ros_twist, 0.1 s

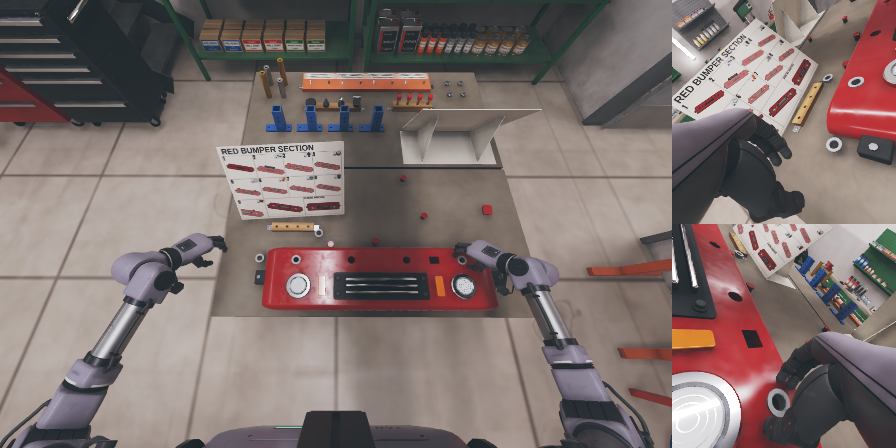R 391 -454 67, 3 1 -100, 77 64 3, 42, tips 15 17 124, 23 74 126, 5 75 125, -11 40 65, -27 38 59. L 391 390 143, 2 -1 -100, -81 58 -2, 40, tips 15 -19 125, 23 -74 126, 5 -74 126, -11 -40 66, -27 -38 59. Base. Head 0 69. Camera 216 0 875, 36 0 -93, 0 -100 0

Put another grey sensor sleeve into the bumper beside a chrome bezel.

right_twist: {linear: {x: 0.001, y: 0.000, z: 0.052}, angular: {x: 0.00, y: 0.00, z: 0.00}}
right_gripper: {position: 0.045}
right_thumb: {thumb_x: 0.000, thumb_y: 0.000, thumb_z: 0.000}
right_index: {index_x: 0.000, index_y: 0.000, index_z: 0.000}
right_middle: {middle_x: 0.000, middle_y: 0.000, middle_z: 0.000}
right_ring: {ring_x: 0.000, ring_y: 0.000, ring_z: 0.000}
right_little: {little_x: 0.002, little_y: -0.003, little_z: 0.012}
left_twist: {linear: {x: 0.011, y: -0.050, z: -0.025}, angular: {x: 0.00, y: 0.00, z: 0.13}}
left_gripper: {position: 0.042}
left_thumb: {thumb_x: 0.000, thumb_y: 0.010, thumb_z: 0.000}
left_index: {index_x: 0.002, index_y: -0.020, index_z: 0.000}
left_middle: {middle_x: 0.000, middle_y: -0.010, middle_z: 0.000}
left_ring: {ring_x: 0.000, ring_y: 0.000, ring_z: 0.000}
left_little: {little_x: 0.000, little_y: 0.000, little_z: 0.000}
cmd_vel: {linear: {x: 0.000, y: 0.000}, angular: {z: 0.00}}
head: {pan: 0.00, tilt: 0.00}
